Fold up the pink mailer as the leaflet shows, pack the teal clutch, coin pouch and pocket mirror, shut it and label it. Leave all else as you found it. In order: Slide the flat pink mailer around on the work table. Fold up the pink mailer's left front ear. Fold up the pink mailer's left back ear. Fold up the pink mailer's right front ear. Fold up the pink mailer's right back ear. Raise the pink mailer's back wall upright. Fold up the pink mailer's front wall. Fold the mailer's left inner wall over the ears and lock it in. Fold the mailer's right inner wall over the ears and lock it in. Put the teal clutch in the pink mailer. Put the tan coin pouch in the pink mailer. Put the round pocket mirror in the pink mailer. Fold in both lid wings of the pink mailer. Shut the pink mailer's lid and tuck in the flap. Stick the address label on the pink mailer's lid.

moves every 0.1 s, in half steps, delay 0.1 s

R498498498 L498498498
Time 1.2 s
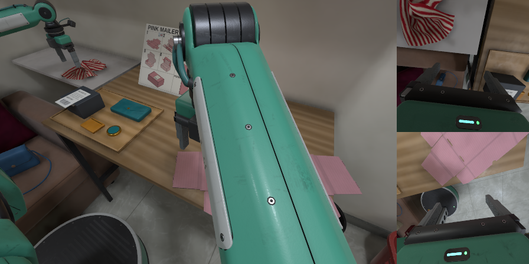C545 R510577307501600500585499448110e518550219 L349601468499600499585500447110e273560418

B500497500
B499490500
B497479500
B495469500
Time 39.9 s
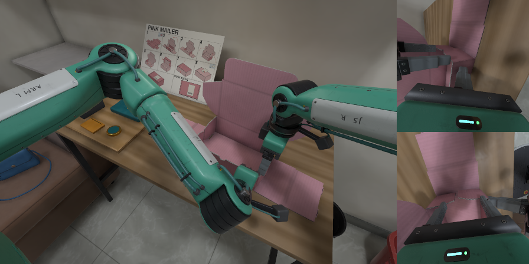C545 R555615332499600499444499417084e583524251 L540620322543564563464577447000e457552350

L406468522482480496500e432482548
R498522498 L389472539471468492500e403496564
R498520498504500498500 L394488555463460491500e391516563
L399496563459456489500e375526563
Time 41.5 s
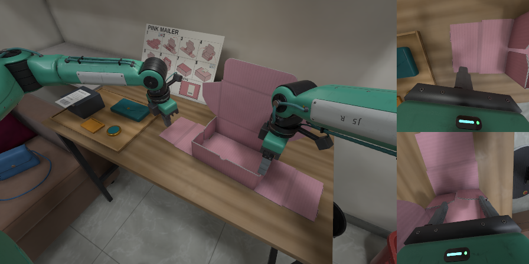C545 R555615332499600499444498417078e583525251 L473621386503600507574502433000e379563371

L478566568486472505500
L489564535494484502500
L497548510e508514499
L500524500e506506499
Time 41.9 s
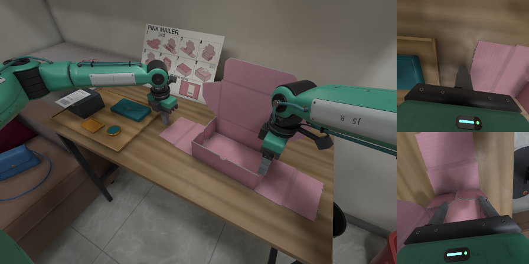C545 R555615332499600499444498417078e583524251 L470634396500600500583500444000e381569371

L502508498
L500506498
hold
hold
L508504495
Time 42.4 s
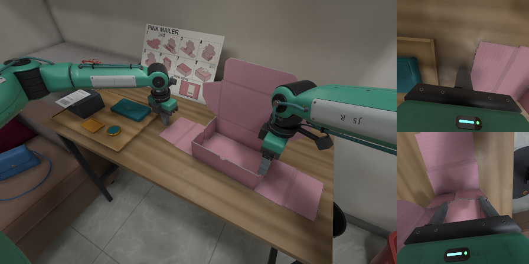C545 R555615332499600499444498417078e583524251 L470634396500600500583500444000e381569371

L515502491
L521500486
L521500484
L515500489
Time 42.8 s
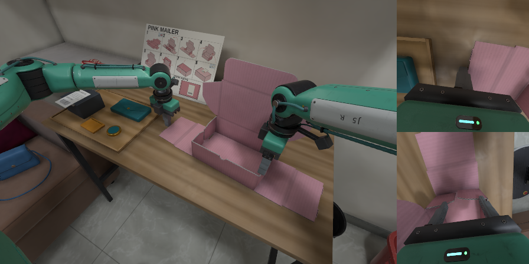C545 R555615332499600499445498417078e583524251 L472634394500600500583500444000e382569371

hold
hold
hold
L507490493498502496500
L509478493496502494500
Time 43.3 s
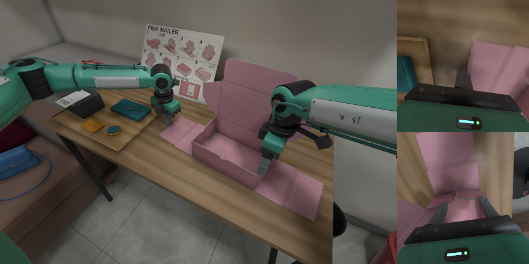C545 R554615332500600499445499417078e583524251 L472634394499600501583501444000e383569371

L513468491493502491500
L515462487491500485500
L521458482486500479500
L528458478484502475500
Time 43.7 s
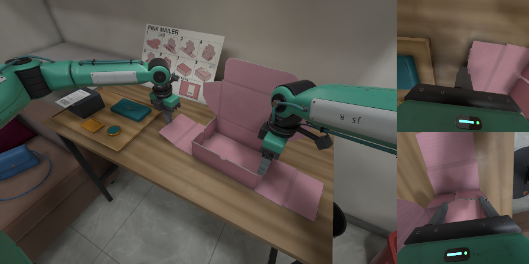C545 R555615332500600499445499417078e583524251 L473628394505600497583494444000e381568371

L536462473482502475500
L543468466482502475500e500502500
L549480462486500479500e510506501
L549480464491500485500
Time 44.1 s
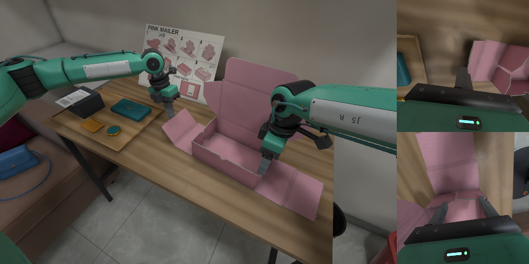C545 R554615332500600499445499417078e583524251 L479620390522596485580474445000e379568371

L542468470
L536454475
L544446470500500500500
L553446461500500502500
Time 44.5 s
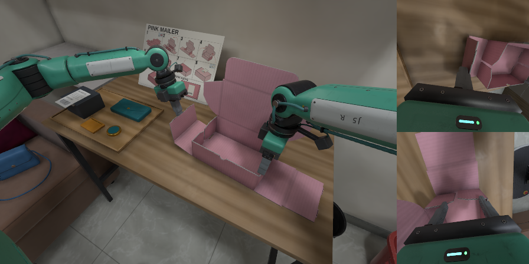C545 R554615332499600499444499417078e583524251 L489612383528594481578466447000e385566372

L559454457502500504500
L561468457502500504515e564474503
L559486459
L555502461502500500528
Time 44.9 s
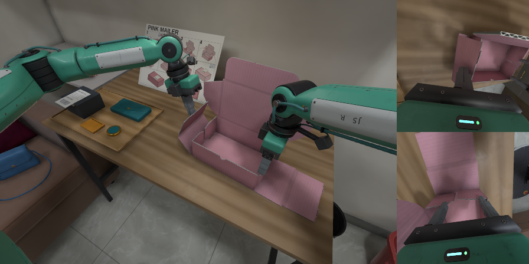C545 R554615332499600499444499417078e583524251 L501603374526595482578469446015e397561372

L549520466
L542534470500500500527
L526544480
L515548489502500500522
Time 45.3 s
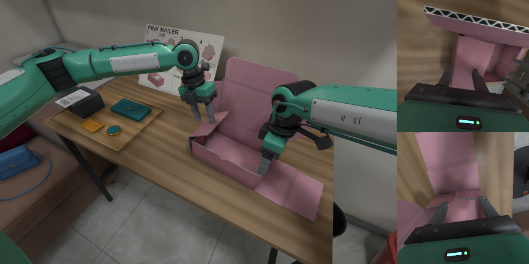C545 R554615332499600499444499417078e583524251 L512608367526595483578469446063e405565372

L512546497510500499500
L516538501522500498488
L514536505530498503500
L509534509533496507482e526482498
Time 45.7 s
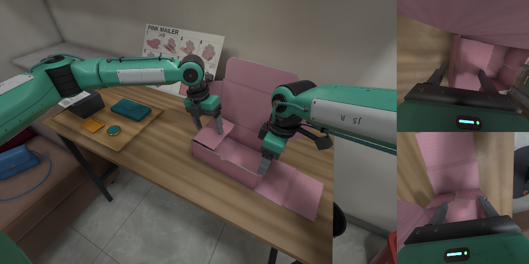C545 R554615332499600499444499417078e583524251 L514616367526596490578473444073e407567371

Re501508506 L503530514533496507500e524482498
L497530516533496505490
L495526516530496501490
L495524512524496496500
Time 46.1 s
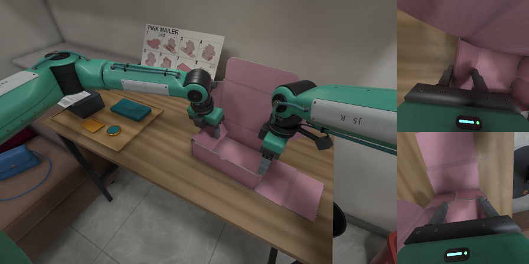C545 R554615332499600499444499417078e583524251 L515624370521596518581493442045e411564371

L497512510514498497500
hold
L500500500502500500500
L500500500500500500485
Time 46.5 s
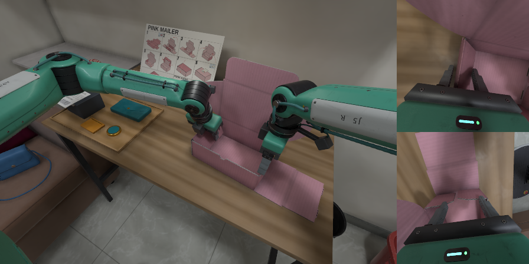C545 R554615332499600499444499417078e583524251 L514626371522594526582497442045e411564371

L498500500
hold
hold
hold
hold
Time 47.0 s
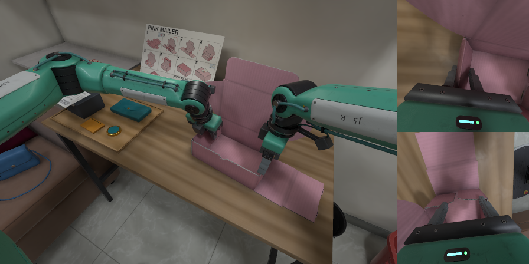C545 R554615332499600499444499417078e583524251 L514626372522594526582496442030e411564371

L496498502500500498490
L494498502500500498469
L492496505498502496500
L498496498
hold
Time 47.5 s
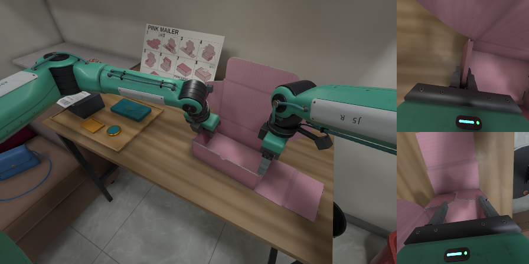C545 R554615332499600499444499417078e583524251 L513626373524594525581495442011e408565371

hold
L500496498500498502500
L496496498504496506500
L498496498502496504500
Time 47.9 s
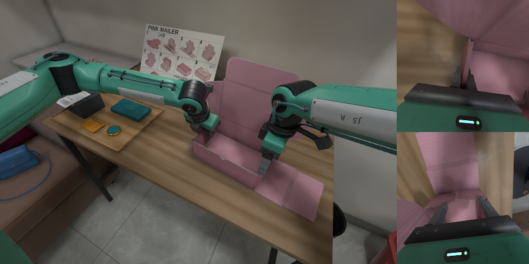C545 R554615332499600499444499417078e583524251 L513626373522594527582498442010e409564371

hold
L500498500
hold
hold
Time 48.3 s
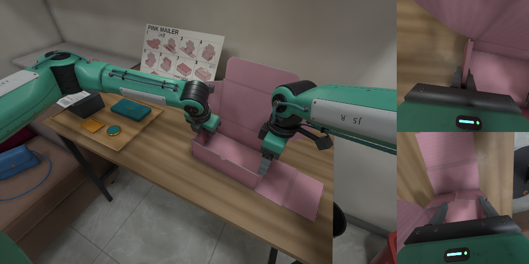C545 R555615332499600499444499417077e583524251 L512626373519594529582501443009e411563371

hold
L500496500
L500494500
hold
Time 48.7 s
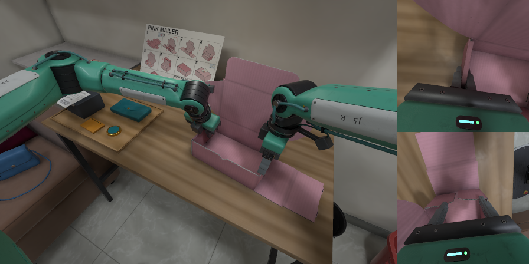C545 R555615332499600499444499417077e583524251 L512626373519594529582501443008e411563371

hold
L500498500498500498500
hold
L500502498498500498507
L500512498
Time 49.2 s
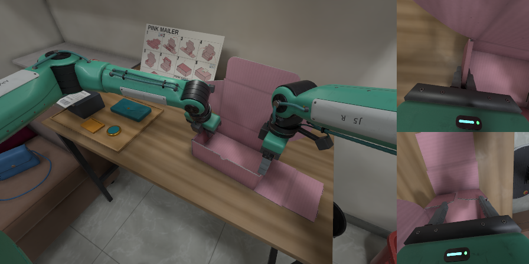C545 R555615332499600499444499417077e583524251 L512626373519594529582501443008e411563371

L500520498
L500526498
L500536498
L500542498e508518497
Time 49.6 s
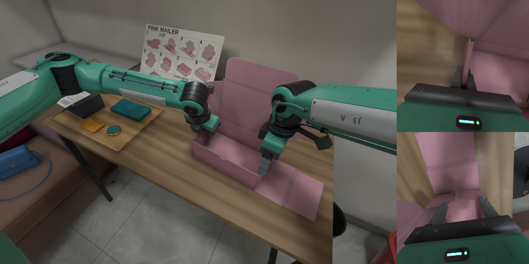C545 R554615332499600499444499417077e583524251 L512627373520594529582500443009e411565371

L500544498e508518497
L500542498e506520498
L500542498e506524498
L500540498498498500507e504522498
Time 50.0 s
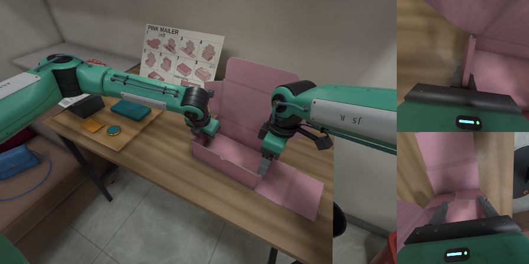C545 R554615332499600499444499417078e583524251 L512631373519594528582500443010e411566371

L500536500502500498500e502520498
Le500518498
L502534500
hold
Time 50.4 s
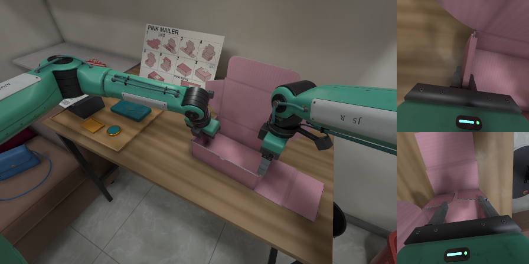C545 R554615332499600499444499417077e583524252 L512631373519594527582500443010e411566371

hold
R509484489502488498493
R520452480504472498480
R536454475504456500500
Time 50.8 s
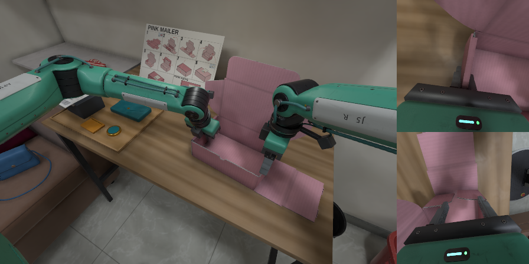C545 R555612331499600499450499414062e584523251 L512631373519594527582500443010e411566371

R546480472502446500486
R552502472500442500500
R552508474500440500486
R552508472500440500500e517518462
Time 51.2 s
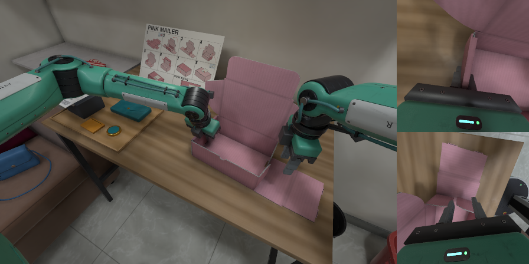C545 R565608325500600500487500401033e589524240 L512631373518594528582500443010e411566371

R552510472500442500486e515516463
R550508472502440500500e517520462
R552510474502440500492e517522464
R554516471500440500500
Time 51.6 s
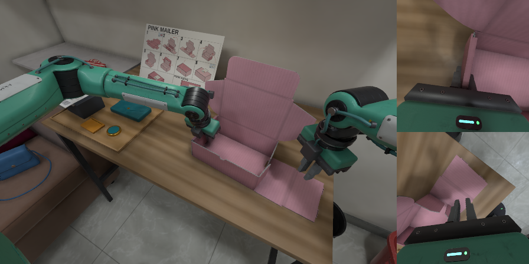C545 R578610318500600501537501407003e594530229 L512631373518594528582500443010e411567371

R556524471500442498495
R560538471500442498500
R564554471500442500500
R556578475500452500500e511540487
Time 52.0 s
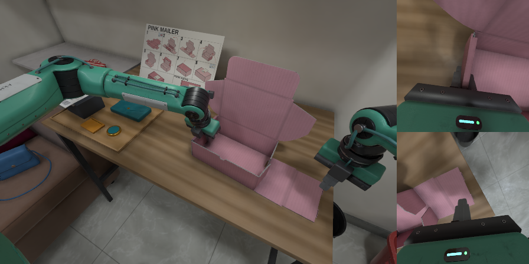C545 R591618311500600500573500431000e597537222 L512631373518594528582500443010e411567371

R543592484500466500500e506536505
R522578494e505534510
R506550499500496498500e503524510
R498524500e501510508
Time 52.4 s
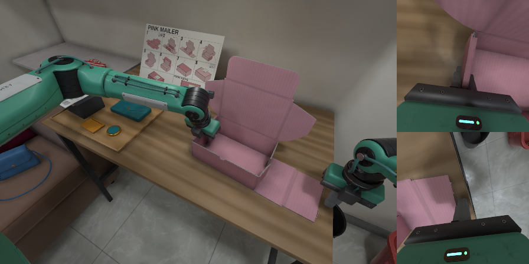C545 R597633309499600500582500443000e598543222 L512631373518594528582501443010e411567371

R498508500
hold
hold
R490502505
R485500509
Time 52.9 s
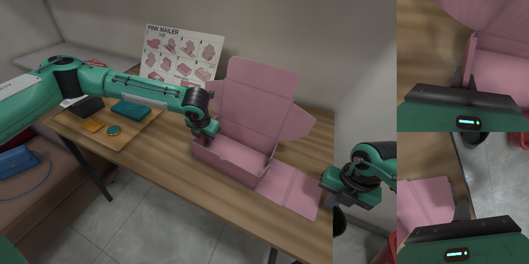C545 R597634309501600500582500443000e598544223 L512631373518594528582500443010e411566371

R479500514
R481500514
R489500509
hold
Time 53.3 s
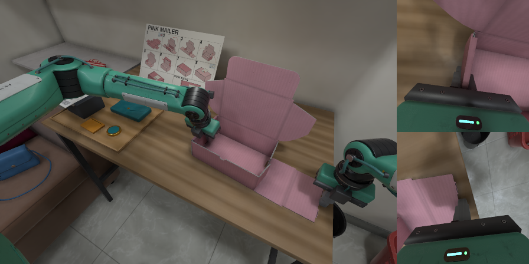C545 R594634310501600500582499443000e598543225 L512631373518594528582500443010e411567371

hold
R491488507502498504500
R491478507504498506500
R487468509507500511500
R483462511511500517500
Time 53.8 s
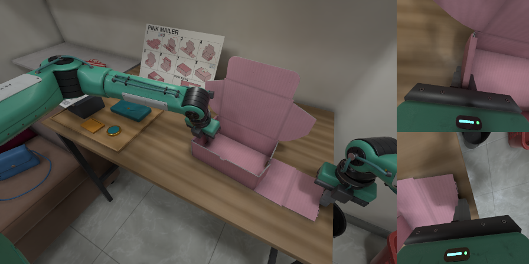C545 R594632310500600500583500444000e598543224 L512631373518594528582500443010e411566371

R479458516514500521500
R474458520516500523500
R464462525518500525500
R458468530518500525500e501504492
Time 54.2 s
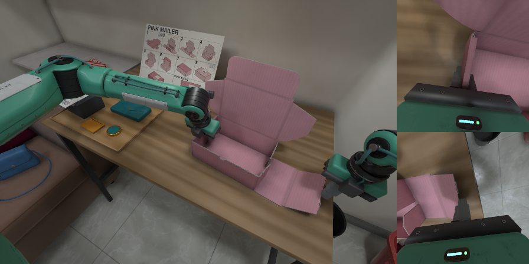C545 R590623313485598510581518444000e599544217 L512631373518594528582501443010e411567371

R451480534514500521500
R453480534509500515500
R458470528
R464454525
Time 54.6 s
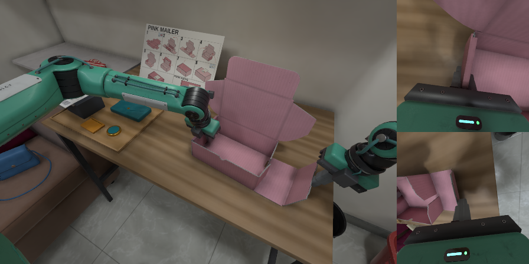C545 R582619319473595518578532447000e599544218 L512631373518594527582500443010e411567371

R456446530
R445446537500500498500
R439454541498500496500e484466550
R439470541496498496515e481466556
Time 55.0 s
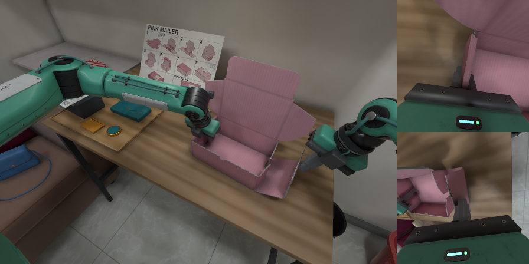C545 R573608325473594519578533446000e598540223 L512631373518594527582500443010e411567371

R441488541
R445504539500500500535
R451520534
R458532530500500500527
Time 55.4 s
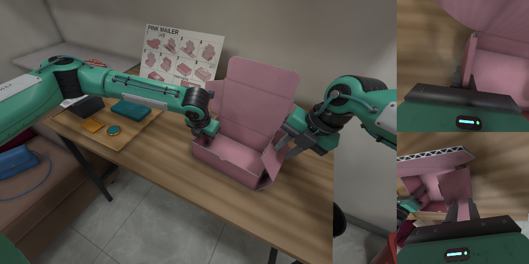C545 R559605334475595518579531446038e593535237 L512631373518594527582500443010e411567371

R474544520
R487550513500500498522
R493548513505500490500e494506521
R495540516508500481488e488488523
